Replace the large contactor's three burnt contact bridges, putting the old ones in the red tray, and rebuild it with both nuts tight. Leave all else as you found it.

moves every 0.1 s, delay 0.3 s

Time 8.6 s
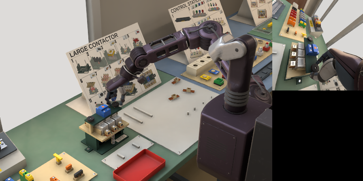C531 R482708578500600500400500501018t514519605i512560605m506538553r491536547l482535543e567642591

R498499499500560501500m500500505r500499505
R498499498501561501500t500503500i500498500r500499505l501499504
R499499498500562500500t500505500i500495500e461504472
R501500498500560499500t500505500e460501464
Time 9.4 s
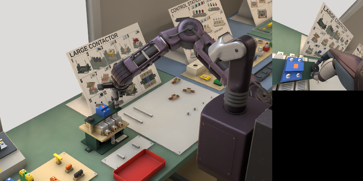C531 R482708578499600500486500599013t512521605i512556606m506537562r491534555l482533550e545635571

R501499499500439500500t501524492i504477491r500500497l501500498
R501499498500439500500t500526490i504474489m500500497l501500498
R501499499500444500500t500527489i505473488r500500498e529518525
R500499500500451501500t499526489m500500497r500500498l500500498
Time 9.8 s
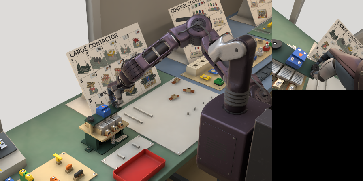C531 R482708577500600500423500563010t515524604i513555605m506537559r492534553l482533548e559638585

R500499500500455501500i503473487r500500498l500500498e512525517
R500499501500455500500m500500497r500500498
R499499501500454500500
R499499501499452500500m500500498r500501498l500501498
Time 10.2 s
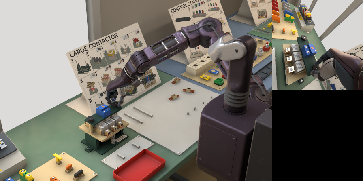C531 R482708577500600500400500498009t515525604i513554605m506537556r492534551l482533546e568646593

R499499501499446500500e476537499
R499499500499459501500t499516494i502483494r500500499l500500499
R498499500499499501500t499503499i500497499m500500501r500499501l500499501
R499499500499536500500t499498500i500502500l500500501e519479504
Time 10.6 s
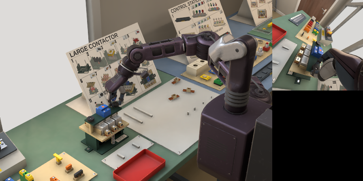C531 R482708577500600501423501437009t515525604i514554605m506537554r492534549l482534544e564661596

R500498500499550500500t499497500i500504500l500500501e521460499
R499499500499550501500i500501500r500500501
R499499499500547500500t500496500i500501500
R500499498500545500500t499497500m500500502r500500501l500500501
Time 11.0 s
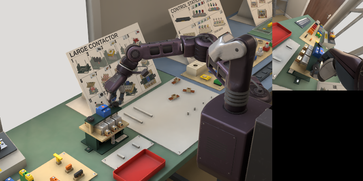C531 R482707577500600500409500457013t515522604i513558605m506537554r492533549l482533545e567656596

R501499498499545500500t499498500m500500505r500500503l501499502e489471480
R500500498499550500500t498500500l501499502e484485483
R499499499500556500500m499500505r500501503l501499502
R498499499501560501500i499500500r500501503
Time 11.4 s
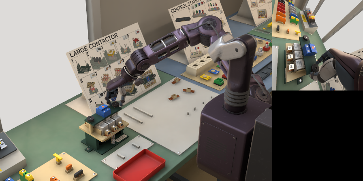C531 R482707577500600500401500511017t514519604i513559605m506537556r492533550l482533545e567641590

R498498498501561501500t499504500i499496500m500500503l500501503e463498473
R499499498500562500500t500504500
R501500498499557499500t500504500i500495500m500500501e462499464
R500500498500519500500t500499500i500495500e485491478
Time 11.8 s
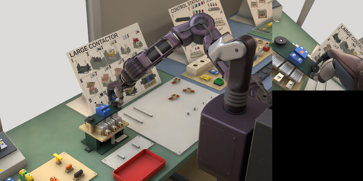C531 R482707578499600500444499583016t513519604i513559605m505536561r492534555l482532548e554635579

R500499498501474500500t501509498i502490497m500500499l500500499
R502500499500447500500t502519494i503480492m500500497r500500497l500500498e536505537
R502499499499441500500t503528489i505472487
R501499499500440500500m500500497l501500498
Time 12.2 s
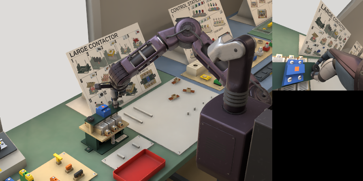C531 R481707577500600500479500598013t512521604i512556606m505536562r492534555l482533550e545634571

R501499498500440500500t501527489m500500497r500500498l501500498e536516531
R501499498500444501500r500500498
R500499499500451501500i504472487m500500497r500500498l500500498
R500499499500455501500e511529518
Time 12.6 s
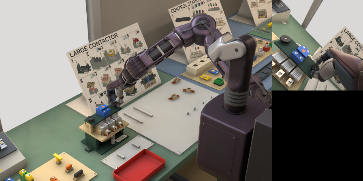C531 R482707577501600500410500543009t514524604i514554605m505537558r492534552l483533547e563639588

R500499499500455500500m500500497r500500498l500500498
R500499499499454500500
R500499500499451500500
R500499500499444500500m500501499r499501498l500501499e474536497
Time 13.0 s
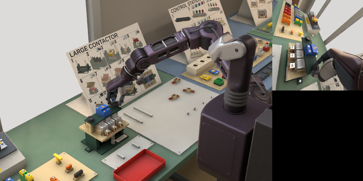C531 R482707577500600501401500487009t513524604i513554605m505537556r492534550l482533546e568646593

R500499499499465501500t501514496i502485495r500500499
R499499499499508500500t499500500i500499500m500500501r500500501l500500501
R500499499500542500500t499498500i500502500m500499501l500499501e522474504
R500499499500551500500t499496500i500504500r500500501e520458497
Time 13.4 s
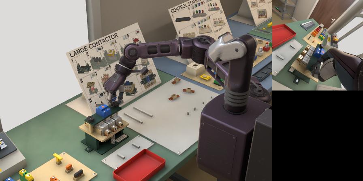C531 R482707577500600500433500426010t514523604i513554605m505537553r492534548l482534544e562663596

R500499499499548501500t500499500i500501500
R500499498499546500500t500498500i500502500e499447478
R500499498499544500500t500498500e492455475
R501499498500546500500i500501500m500500502r500500501l500500501e488474481
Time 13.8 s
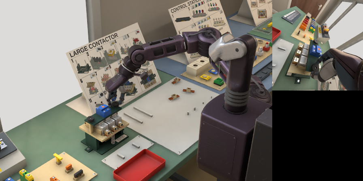C531 R482707578500600500403500476015t513520604i513558605m505536554r492534549l482533545e568650595

R500500499500551500500t500499500m500500505r500500502l501499502e484497490
R499499500500557501500m500500505
R498499499500561501500i499501500m500500505r500500502
R498499498500561500500t499504501i499495500m500500504r500500504l500501504
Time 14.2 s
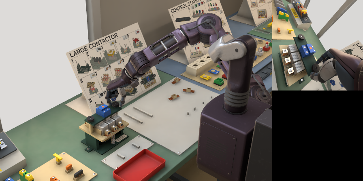C531 R482707577500600500408500539017t513519604i513559605m505536557r492534550l482533546e564638587

R499499498500561499500l500501503e458496463
R501500498500556499500t500505500i500494500e461492457
R501499498501536500500t501503499
Rt502514496i502486496m500500499r500500499l500500499
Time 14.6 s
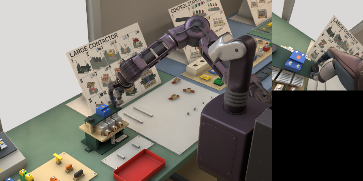C531 R482707578499600499466500594014t512520605i512556606m506536562r492534554l482533549e549637577

Rt503523492i504476490m500500497r500500497l500500498
Rt504528489i506470486
Rt503528489i506472487m500500497l501500498
R500499498500486500500t502526490i505475489m500500497r500500498l501500498e508495505
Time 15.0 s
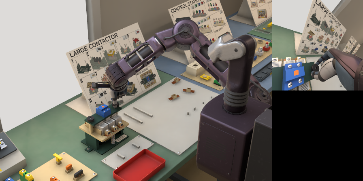C531 R482707577499600500498500600010t513523604i512555606m506536562r492534554l482533549e543635569

R500500498500463500500t501523492i504477491r500500498e523497522
R500499499500446500500t501521493i504479492m500500497r499500498l500500498
R500499499500440500500t502519493i503480492r499500498l500500498
R500499499500440500500t504518494i500481492m500500497r500500498
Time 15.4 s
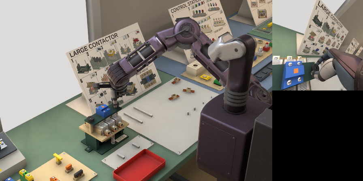C531 R482707577500600500476500597009t512524604i513554605m506536558r492534551l483533546e547634572

R500500498500439500500i501481493r500501498l500501498
R500499498500444500500t503518495i502482494
R500499499500450501500t502517495m500501499
R500499499500455500500t502516495m500501499r500501499l500501499e512524517
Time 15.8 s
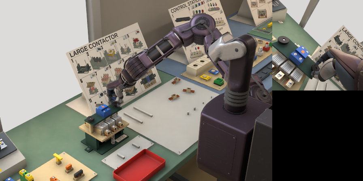C531 R482707577500600500412500548010t513523604i513555605m506536554r492534549l482533544e562638587

R499499499500456500500
R499499498500454500500
R500500499500452501500
R500500498501446501500
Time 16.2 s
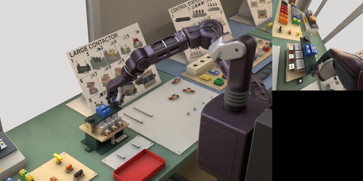C531 R482707577500600500401500484011t514523604i513554606m506537553r492535547l482535543e568649594

R500499498500455501500t499511497i502489496r500501500e476523494
R500499498500495500500t499503499i500497499r500501500
R500499498501534499500t499498500i500502500r500499500
R501499498501550500500t500497500i500504500r500499500e523461500
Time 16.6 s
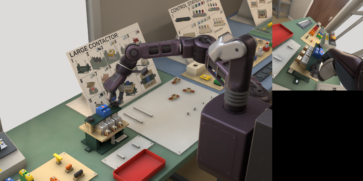C531 R482707577499600500428500431011t515523604i513554606m506537553r492535547l482535543e564662597

R501500498500549501500t501498500i500504500
R500500499500546500500t501497500i500504500e502447480
R500500498500544500500t500499500i500503500
R501499499500544500500t499499500m500499504r500500503l500500502e490468479
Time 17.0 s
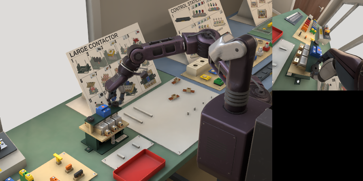C531 R482707577500600500404500472016t514519604i513557605m506537553r492535547l482535543e568651595

R501499498499549500500t499500500m500499506r500499503l500499503e487493490
R500499500499556500500m500500507r500499506l500498505
R498500500500560500500t499501500m500500505l500499503
R498499498501562500500t499504500i500496500m499500504r500500505l501499504
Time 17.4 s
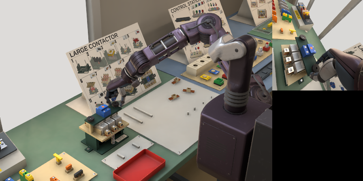C531 R482707577500600500406500534018t514518604i513560605m506536556r492535549l482534544e564638588

R499499497501562500500t499505500i500495500
R501499498500558500500t500505500i500495500e461494459
R501499499500523500500t500502500i500495500l500500501e483488473
R500499498500479500500t501504499i500495499e513495508
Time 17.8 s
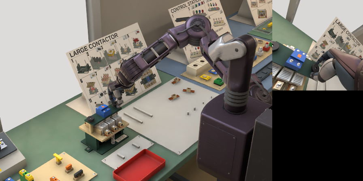C531 R482707577500600500461500592014t513521604i513558605m505536562r492534555l482533549e550637577

R501500499500449500500t502510498i502489497m500500498r500500498l500500498e534509539
R501500500500440500500t501512497i502487496m501500497
R501499499500439500500t500513496i502486495r500500497
R500499498500439500500t499514495i502486495m500500497l501500498e537516531
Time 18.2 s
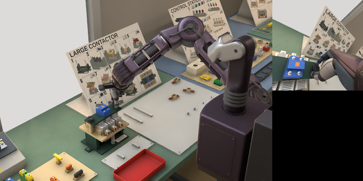C531 R482707577500600500454500589011t513523604i513556606m505536562r492534555l482533550e552635577

R500499498500444501500t499515495i503485495m500500497r500500498
R500498499500448501500t499514496r499500498l501500498
R499498499500452501500t499514496m500500497r499500498l500500498
R499499499500453501500
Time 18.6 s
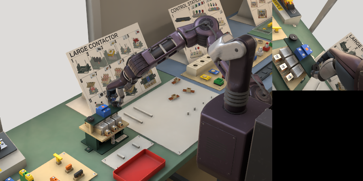C531 R482707577501600500404500527010t514524604i513555605m505536558r492534552l483533547e566642590

R500499499500453501500i501485495m500500497r500500498l500500498
R500499499500449500500
R500499499500444500500i501486496m500501499
R500499498500469500500t499507498i501493498
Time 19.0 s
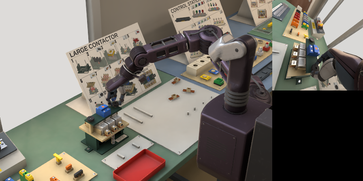C531 R482707577500600500407500463010t513523604i514555605m505536555r491534550l482533545e568656597

R499499498500513500500t499500500i501500500m500500501r500500501l500500501e508492502
R500498499501544500500t499498500i501503500
R501499498501550500500t500496500i501505500e520458498
R500499498500547500500t501500500i501500500
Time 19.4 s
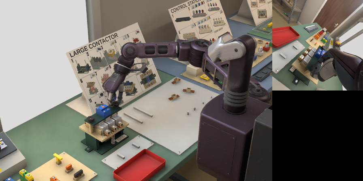C531 R482707577500600499426500433012t514522604i513555605m505537554r492534549l482533544e563664596

R500499499500546500500t500499500i500501500e500450481
R500500498500546500500i499500500m500500503r500500502l500500501e494463482
R500500498500547500500t499499500i499501500m500500505l500500503e489483487
R499500499500553500500i499501500m500500505
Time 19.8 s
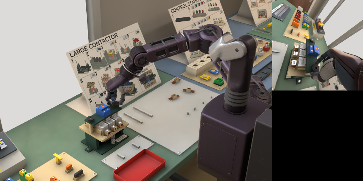C531 R482707577500600500400500494015t514520604i514558605m505536555r492534550l482533545e568646593

R499499500500558501500m500500504r500500502
R499498499500561501500l500500501
R499498498500562500500t500505500i500496500m500500502r500500503l500500502e459489464
R500499498500562499500e456487455
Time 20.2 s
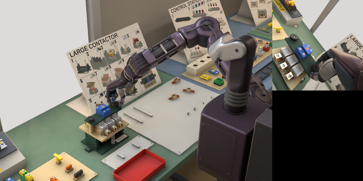C531 R482707577500600500414501551016t513519604i513559605m506536560r492534552l482533548e564641589

R500499498501544500500i500496500e468487460
R500500498501501500500t500499500
R501500499500462500500t500505499i500494499e525500523
R502499500499443500500t501511497i502488497m500500498r500500498l501501498
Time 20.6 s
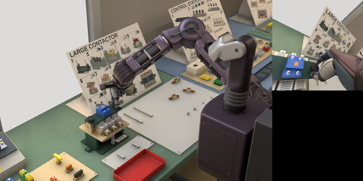C531 R482707577499600500485500599012t513522605i513557605m506536562r492533555l482533550e546635572

R501499499499440500500t501517495i502484495m500500497
R501499498500439500500r500500497
R501499499500441500500t498517495i502484495m500500497l500500498e533518529
R501499500500447501500t498516495r500500498
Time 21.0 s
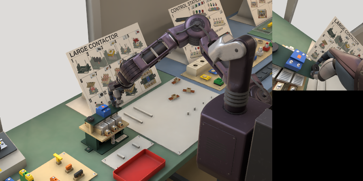C531 R482707577500600499429500571010t515523604i513556605m506536560r492534554l482533548e558637583

R500499500500454501500t498515495m500500497r500500498l500500498e515522518
R500499500500455501500r500500498l500500498
R499499500500455500500
R499499500499453500500m500500498r500500498l500501498
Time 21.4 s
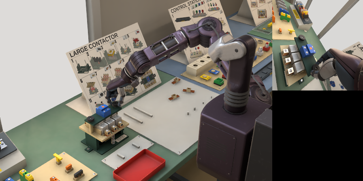C531 R482707577500600500400500504009t515524604i512556605m506536557r492533551l482534546e568645592

R499499500499449500500
R499499500499448500500t498512496i502486496e472530494
R499499499499481501500t499505499i501495499m500500501l500499500
R498499499500524501500t500499500i500501500r500500501l500499501
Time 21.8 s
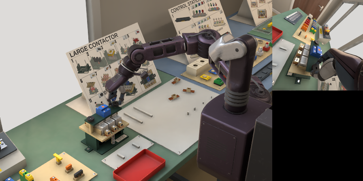C531 R482707577500600501418501443010t515524604i513556605m506536555r492533549l482534544e565660597

R500498499500548500500t499498500i500504500e524466502
R500499498499550500500t500496500i500505500e516453493
R500499497499547500500t500498500i500501500r500500501
R500499498499545501500i500501500m500500502r500500501l500500501
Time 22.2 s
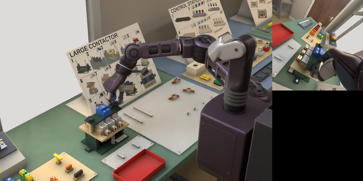C531 R482707578500600501412500452013t515522604i513558605m506536555r492533550l482534545e567657597

R500499499500544500500t499499500m500500504r500500502l501499502e491464478
R500499499500547500500t498499500m500500505l501499502e486482483
R499499499500554500500m500500504r500500502l501499502
R499499499500559501500r500500502
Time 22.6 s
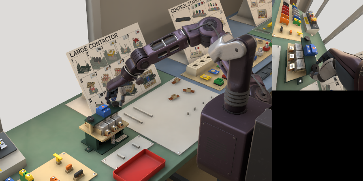C531 R482707577500600500400500505016t515520604i513560605m506536557r492533551l482533545e567642591

R499499499500561501500m499500502l500500501
R499499498500562500500t500505500i500495500r500501503l500500503e461503473
R500500498500561499500m500501501e459502465
R500500498500549499500i500495500e466498464
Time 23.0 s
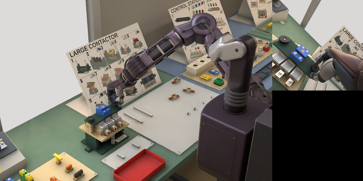C531 R482707578499600500438500578017t513519604i513560605m506536561r492533553l482532548e556635580

R500499497500526500500t499500500i500496500
R500499498500509500500t502506498i501493498m500500499r500500499l500501499
R501500499t502512497i502487496m500500497r500500497l500500498
Rt502509498i501490497
